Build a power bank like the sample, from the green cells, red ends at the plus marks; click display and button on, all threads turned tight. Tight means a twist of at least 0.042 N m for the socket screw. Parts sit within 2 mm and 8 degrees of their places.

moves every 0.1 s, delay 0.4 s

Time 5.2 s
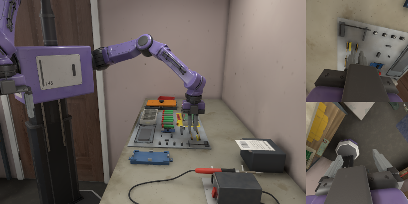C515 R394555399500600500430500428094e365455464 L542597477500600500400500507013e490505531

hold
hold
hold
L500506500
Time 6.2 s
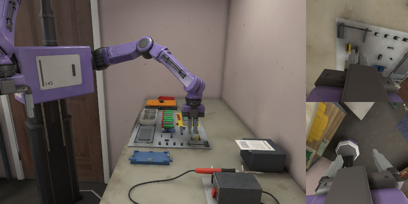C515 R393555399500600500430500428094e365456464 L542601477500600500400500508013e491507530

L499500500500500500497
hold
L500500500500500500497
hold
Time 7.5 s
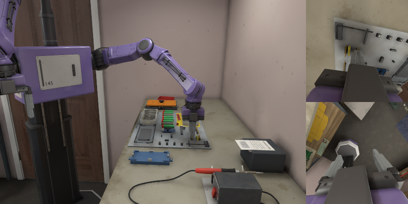C515 R394555399500600500430500428094e365456464 L542602477500600500400500508000e491508530

L473485542
L468494550
L466498552e491473549
L465500552e489478549
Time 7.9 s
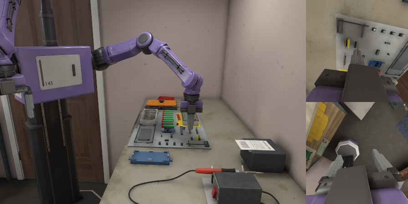C515 R393555399500600500430500428094e365456464 L539593482500600499400500508000e490497538

L465501552e487481547
L465501553e484482545
L465500553e481483543
L464500552e478484542
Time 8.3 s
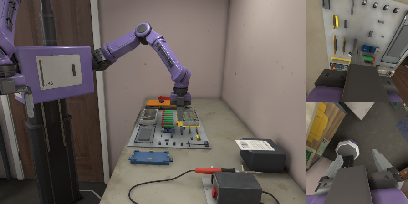C515 R394555399500600500430500428094e365455464 L527591500500600499400501507000e486487555

L464501552
L465501550e471477523
L468502548e470472507
L474508540e478476493
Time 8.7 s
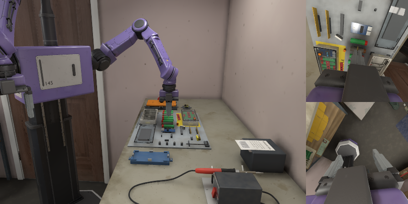C515 R394555399500600500430500428094e365455464 L515591519500600499400500508000e480480571

L481514530e490485487
L489518518e502495483
L495517509e507500483
L499513503e508501485
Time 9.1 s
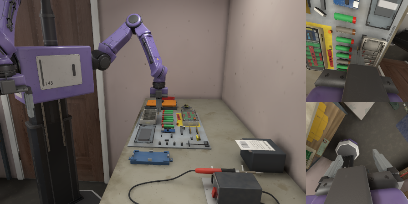C515 R393555399500600500430500428094e365455464 L503592535500600499400500508000e470472576

L500508500e505501488
hold
L500501500
hold
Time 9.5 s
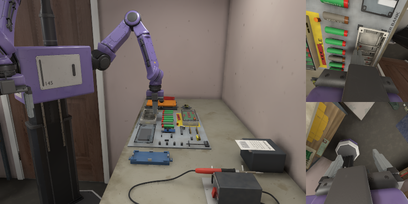C515 R394555399500600500430500428094e365455464 L500598540500600500400500507000e471471571

hold
L500502500
L500503500
L500503500
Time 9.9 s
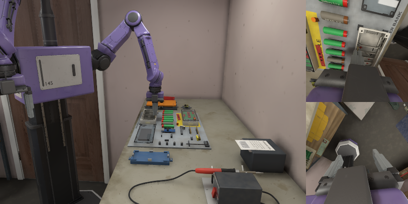C515 R393555399500600500430500428094e365455464 L500599540500600500400500507000e472471569

L500503500
hold
hold
hold
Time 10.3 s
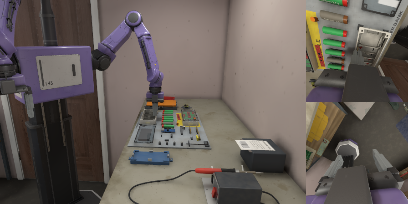C515 R394555399500600500430500428094e365455464 L500600540500600500400500507000e472471569

L499500500500500500513
hold
hold
hold
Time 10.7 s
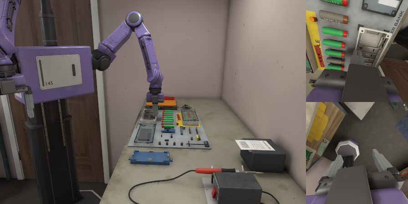C515 R394555399500600500430500428094e365455464 L501600540500600500400500507000e473472568

L500498500
L501490499
L503482496
L510480487
L519483476
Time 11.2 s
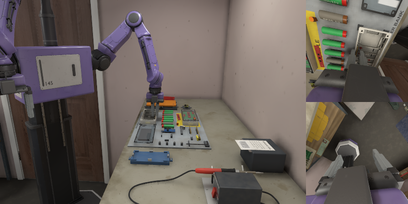C515 R394555399500600500430500428094e365455464 L500600540500600500400500507013e473471568

L529490463
L536496454
L540500449
L541500448e525523471
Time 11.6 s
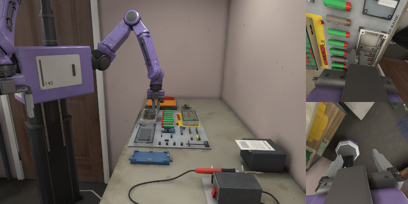C515 R393555399500600500430500428094e365455464 L503594536500600500400500507013e470470569

L540500449e524525470
L540500449e521526468
L540500449e519528464
L541500448e516530461
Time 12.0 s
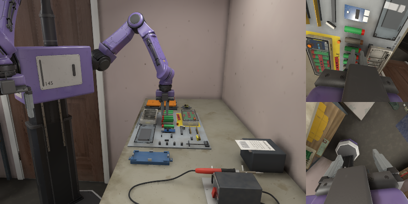C515 R394555399500600500430500428094e365455464 L517593519499600500400499508013e479476560

L541500448e514533459
L541500448e512538457
L540501450e509543456
L537503453e505547457
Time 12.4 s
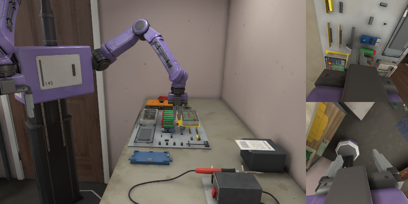C515 R394555399500600500430500428094e365455464 L531593501499600500400499507013e486486548

L529511463e502547463
L520518474e500544471
L511521487
L505518495
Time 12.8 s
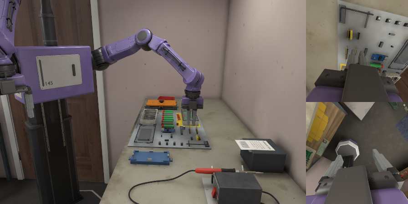C515 R394555399500600500430500428094e365455464 L546593483499600500400499507013e489501532

L501511499
L500505500500500499500
hold
hold
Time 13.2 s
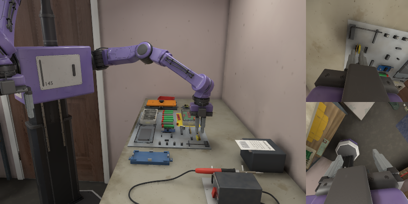C515 R394555399500600500430500428094e365456464 L551600477499600500400499508013e489514524

L500503500
L500505500
L500506500
L501504499
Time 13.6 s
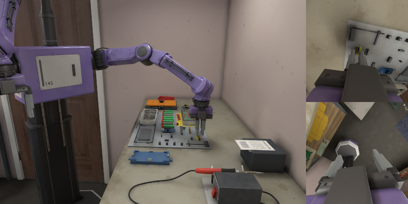C515 R393555399500600500430500428094e365456464 L551601477500600500400500507013e489514524

L500502499
L500501500
hold
L500500500500500500497
